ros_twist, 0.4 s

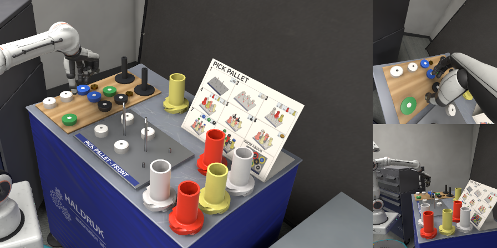R 436 371 147, 0 -2 -100, 56 83 -2, 68, tips 22 22 177, 33 111 178, 8 111 178, -14 57 94, -30 55 84. Base. Camera 166 -1123 1053, 36 72 -59, 91 -41 6

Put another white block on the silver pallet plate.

twist: {linear: {x: -0.061, y: 0.210, z: -0.069}, angular: {x: 0.00, y: 0.00, z: 0.36}}
gripper: {position: 0.068}
thumb: {thumb_x: 0.000, thumb_y: 0.000, thumb_z: 0.000}
index: {index_x: 0.000, index_y: 0.000, index_z: 0.000}
middle: {middle_x: 0.000, middle_y: 0.000, middle_z: 0.000}
ring: {ring_x: 0.000, ring_y: 0.000, ring_z: 0.000}
little: {little_x: 0.000, little_y: 0.000, little_z: 0.000}
cmd_vel: {linear: {x: 0.000, y: 0.000}, angular: {z: 0.000}}
